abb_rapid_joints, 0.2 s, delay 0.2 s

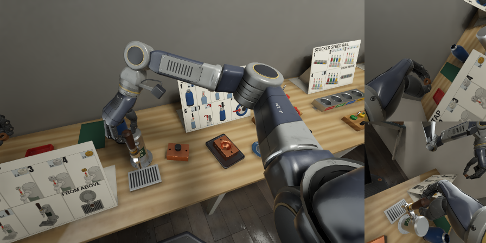R joints 14 90 -81 71 118 -80 -59, 450 53 319, 0 -1 -100, -44 90 -1, 24, tips 15 28 124, 24 66 125, 6 67 126, -9 40 61, -21 39 56. L joints 68 55 -38 109 59 -90 -18, 493 363 378, 32 12 -94, -89 39 -25, 14, tips 15 -31 124, 24 -60 125, 6 -60 126, -10 -43 56, -22 -42 51. Torso joints 667. Base. Head -17 49. Camera 109 -22 726, 63 -20 -75, -30 -95 0
T_ROB_R: MoveAbsJ [13.6,89.5,-80.6,71.2,117.7,-80.0,-59.4], vmax, fine, tool0;
T_ROB_R: g_MoveTo 23.7;
T_ROB_R: Set_thumb [14.6,27.8,124.3];
T_ROB_R: Set_index [24.1,66.3,125.5];
T_ROB_R: Set_middle [6.1,66.7,125.6];
T_ROB_R: Set_ring [-9.5,40.2,61.4];
T_ROB_R: Set_little [-20.6,39.3,55.7];
T_ROB_L: MoveAbsJ [67.7,55.2,-38.3,109.2,59.1,-89.5,-18.5], vmax, fine, tool0;
T_ROB_L: g_MoveTo 14.3;
T_ROB_L: Set_thumb [14.5,-30.7,124.4];
T_ROB_L: Set_index [23.6,-60.1,125.2];
T_ROB_L: Set_middle [5.9,-59.9,125.7];
T_ROB_L: Set_ring [-10.5,-43.0,55.6];
T_ROB_L: Set_little [-22.1,-42.1,51.2];
Set_torso [667.1];
Set_base [0.0,0.0,0.0];
Set_head [-17.3,48.7];

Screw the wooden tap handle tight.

T_ROB_R: MoveAbsJ [23.9,99.8,-91.1,93.8,102.0,-51.5,-4.2], vmax, fine, tool0;
T_ROB_R: g_MoveTo 8.8;
T_ROB_R: Set_thumb [17.6,44.7,119.4];
T_ROB_R: Set_index [22.7,57.4,123.4];
T_ROB_R: Set_middle [6.0,56.7,122.5];
T_ROB_R: Set_ring [-10.4,41.2,57.0];
T_ROB_R: Set_little [-20.6,39.9,52.8];
T_ROB_L: MoveAbsJ [67.8,55.1,-38.4,109.0,59.0,-89.4,-18.6], vmax, fine, tool0;
T_ROB_L: g_MoveTo 0.2;
T_ROB_L: Set_thumb [16.1,-40.8,121.3];
T_ROB_L: Set_index [22.4,-53.7,123.2];
T_ROB_L: Set_middle [6.4,-56.9,124.2];
T_ROB_L: Set_ring [-10.7,-43.3,55.3];
T_ROB_L: Set_little [-21.4,-41.2,51.9];
Set_torso [668.0];
Set_base [0.2,0.1,0.0];
Set_head [-17.2,48.6];
